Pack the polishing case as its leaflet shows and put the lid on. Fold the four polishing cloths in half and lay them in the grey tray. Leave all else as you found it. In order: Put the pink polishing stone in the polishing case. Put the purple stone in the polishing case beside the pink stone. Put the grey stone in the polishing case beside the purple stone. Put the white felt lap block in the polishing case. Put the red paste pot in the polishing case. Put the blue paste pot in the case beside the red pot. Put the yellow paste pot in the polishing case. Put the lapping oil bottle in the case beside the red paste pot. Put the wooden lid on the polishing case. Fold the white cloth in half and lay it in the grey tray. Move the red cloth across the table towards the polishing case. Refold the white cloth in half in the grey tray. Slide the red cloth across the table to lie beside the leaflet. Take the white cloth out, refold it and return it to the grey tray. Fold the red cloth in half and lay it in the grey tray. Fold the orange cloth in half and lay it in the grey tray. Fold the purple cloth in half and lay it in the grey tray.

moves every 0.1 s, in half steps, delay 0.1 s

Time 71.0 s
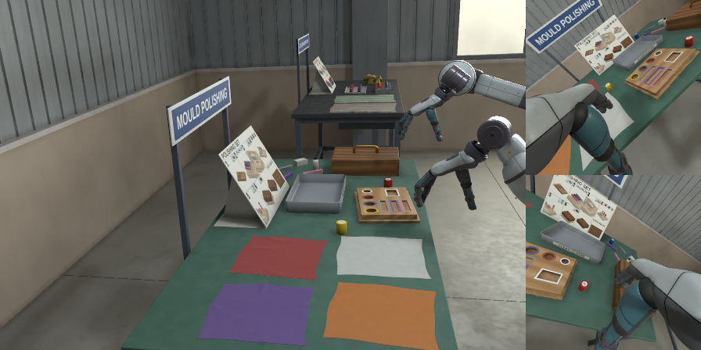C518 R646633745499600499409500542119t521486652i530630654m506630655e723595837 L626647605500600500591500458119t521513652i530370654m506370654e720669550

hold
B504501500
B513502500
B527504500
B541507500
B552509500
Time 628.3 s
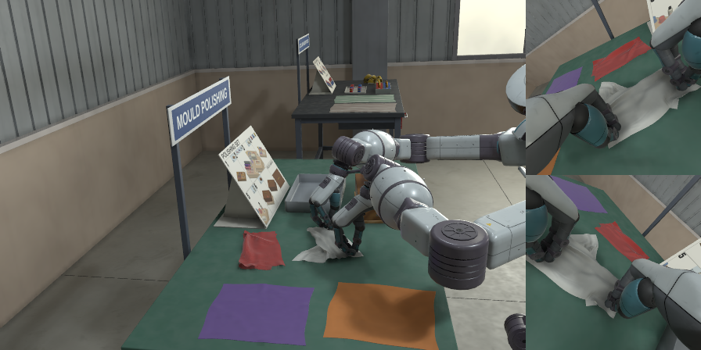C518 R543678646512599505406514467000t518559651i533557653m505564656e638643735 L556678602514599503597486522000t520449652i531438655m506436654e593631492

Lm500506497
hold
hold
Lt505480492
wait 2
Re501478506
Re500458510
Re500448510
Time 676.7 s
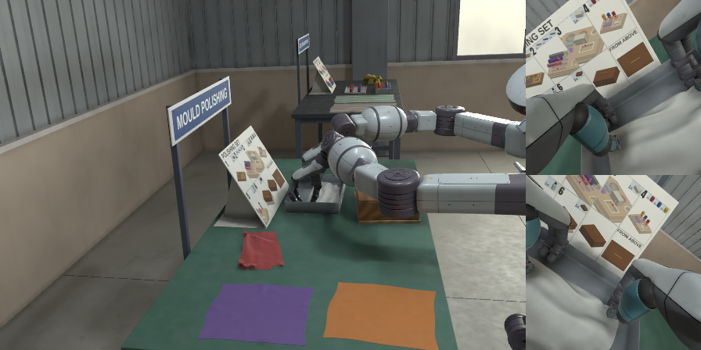C518 R540674747499600501402498522000t519544654i526561654m506558653e680624763 L529677701500600500598500478028t521465653i529418655m506417655e585630583

Lt500495500i500505500m500505500
L500506500i501506500m500505500
Lt501494500i501506500m500505500
Lt501494500i500506500m500505500
Lt500494500i500506500m500505500
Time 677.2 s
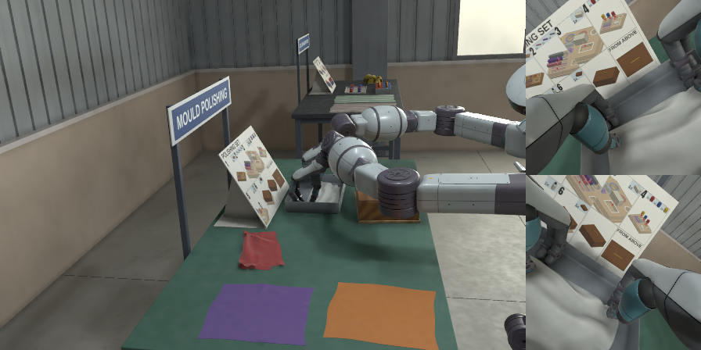C518 R540674747499600501402498522000t519544654i526561654m506558653e680624763 L529677701500600500598500478017t521461654i530424655m506424655e585630583

Lt500494500i500506500m500505500
Lt500494500i500506500m500506500
Lt500493500i500506500m500506500
Lt500493499i500507499m500506499
Lt500492499i500507499m500506500
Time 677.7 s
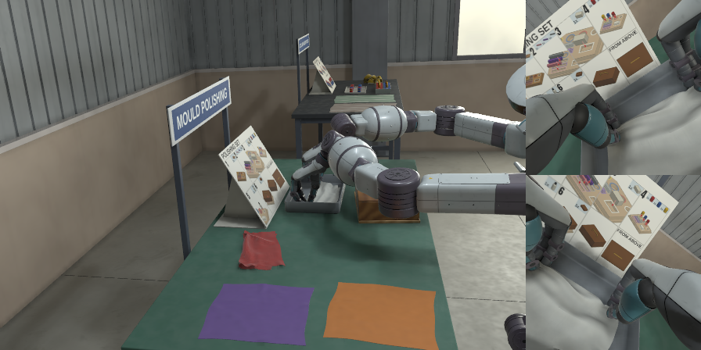C518 R540674747499600501402498522000t519544654i526561654m506558653e680624763 L529677701500600500598500478000t521454654i530434655m506432655e585630583

Lt501491499m500505500
Lt501496499i500504499m500502500
Lt501486496i499509497m500504498
Lt502477492i499515494m500507496
Lt503469488i498519492m500509495
Lm501508496
hold
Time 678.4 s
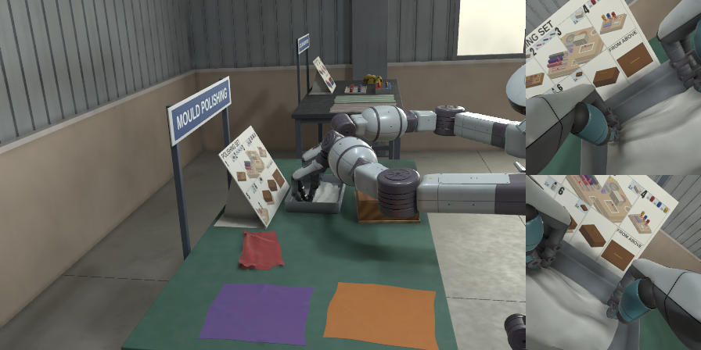C518 R540674747499600501402498522000t519544654i526561654m506558653e680624763 L529677701500600500598500478000t520452654i530437655m505438654e585630583

Lt504471489
hold
hold
hold
hold
hold
hold
hold
L498506499
hold
hold
hold
L498508499
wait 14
R500500500 L500504500
R503498500 L503500500
R504494498 L507496500
R507492497 L513490499
R510488497 L517484497
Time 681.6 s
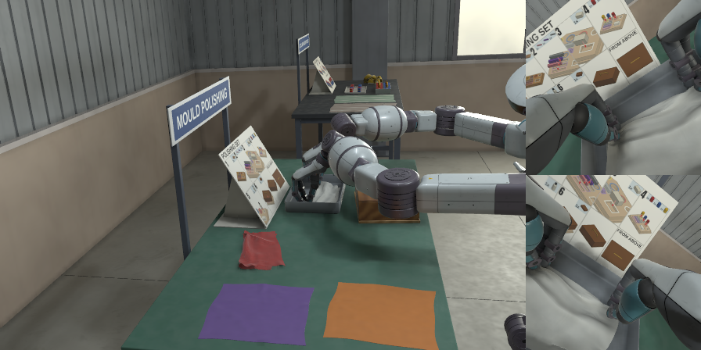C518 R540674746499600501402498522000t519544654i526561654m506558653e680624763 L529677701500600500598500478000t520452654i530436655m506438654e585630583

R513488499 L519480497
R514488498498500499500 L521480498
R514490498 L521482498
R512490496 L522484496
R512488496 L522484496
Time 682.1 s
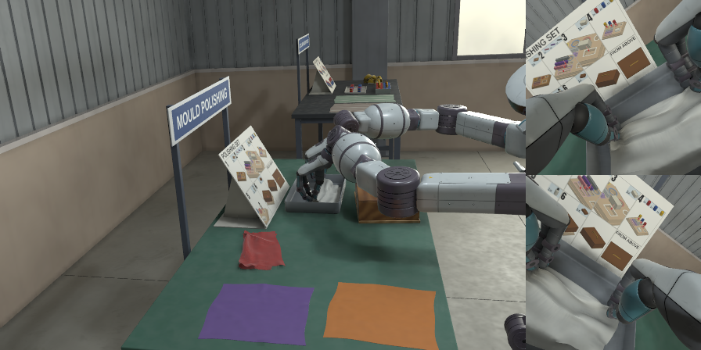C518 R543671746499600500402499522000t519544654i526561654m506558653e683623764 L534673700499600500598501478000t520452654i530436655m506438654e584628581

R514488498 L522482496
R514488498 L522482496
R514488498 L522482496e497486493
R514488498 L522482496e498484496
R514488498 L522482496
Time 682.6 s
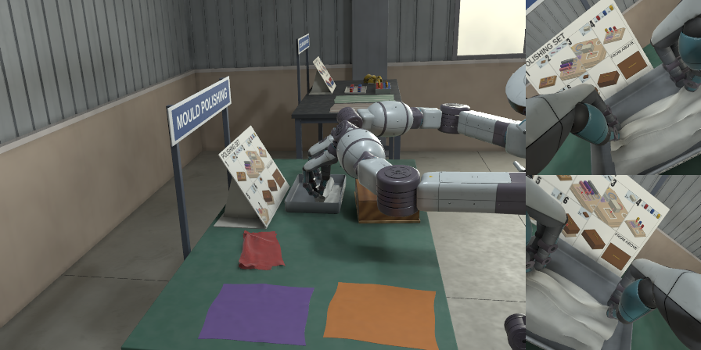C518 R547668745499600500402499522000t519544654i526561654m506558653e685623765 L540668699499600500598501478000t520452654i530436655m506438654e584626579

R512486496 L524482497
R512486496 L524484497
R512486496 L522484496
R514488498 L522484496
R514488498 L524484497
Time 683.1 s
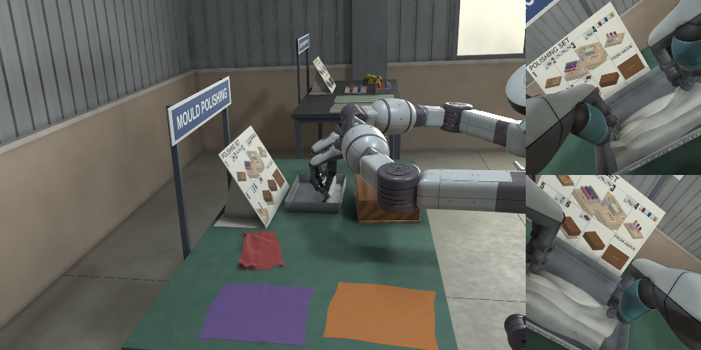C518 R550664744499600500402499522000t519544654i526561654m506558653e688622766 L545664698499600500598501478000t520452654i530436655m506438654e583624577

R511490498 L521486498
R510492497 L518490498
R507494497 L513494499
R506496499 L510496500
hold
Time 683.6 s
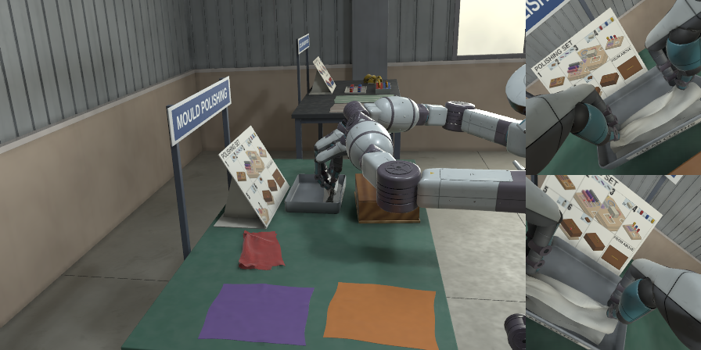C518 R553662744499600500402499522000t519544654i526561654m506558653e690621767 L550661697499600500598501478000t520452654i530436655m506438654e583623577

hold
hold
hold
R500500500
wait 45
L503500500
R497504500 L506502499
R494506501 L510506497e499496494
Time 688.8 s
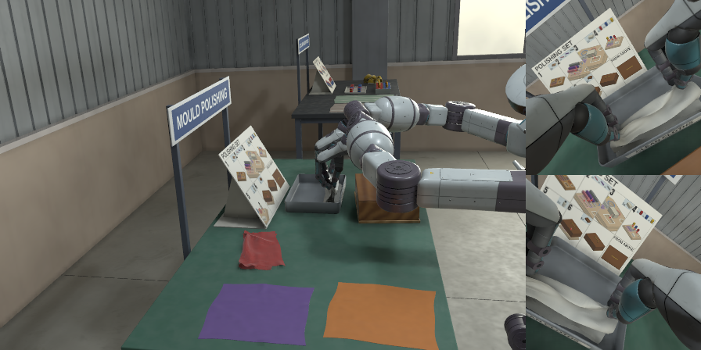C518 R553662744499600500402499522000t519544654i526561654m506558653e691621767 L551661697500600500598500478000t520452654i530436655m506438654e583623577

R492508501 L510508497
R489510502 L503512500
R489512502 L497516500
R486514502 L489520502
R486514502 L486518502
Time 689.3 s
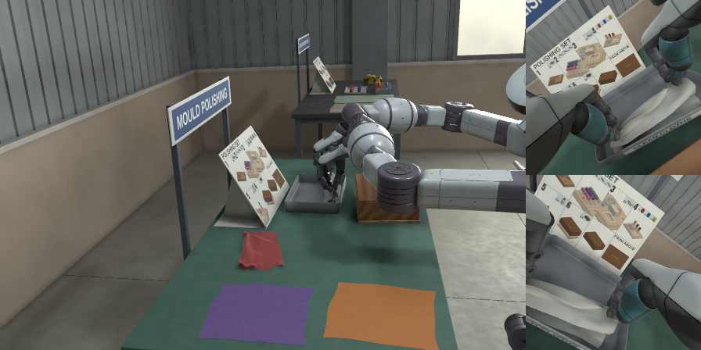C518 R551664744499600500402499522000t519544654i526561654m506558653e689622766 L552663697499600500598500478000t520452654i530436655m506438654e583623576

R486514502 L485516504
R487514505 L485514504
R488514504 L485514504
R486514502e488496496 L485514504
R486512502 L485514504
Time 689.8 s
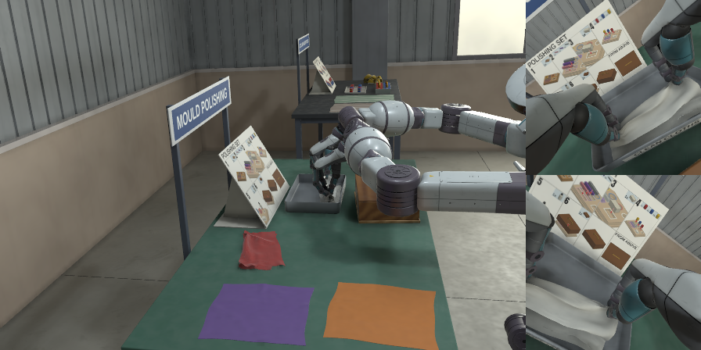C518 R547668745499600500402499522000t519544654i526561654m506558653e686623765 L548667698500600500598500478000t520452654i530436655m506438654e583626577

R486512502 L485516504
R488514504 L486516502
R488514504 L486516502
R488514504 L484516501
R487514501 L486516502
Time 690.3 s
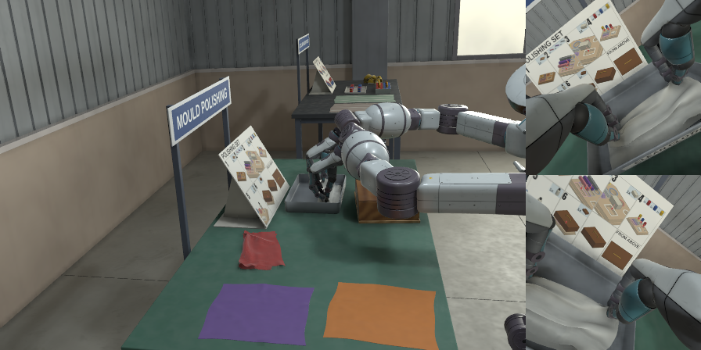C518 R544671746499600500402499522000t519544654i526561654m506558653e683623764 L544671699500600500598500478000t520452654i530436655m506438654e583628578

R489512502 L488516504
R490510503 L490512503
R493508503 L493510503e500498500
R494504501 L494506501
R497502500
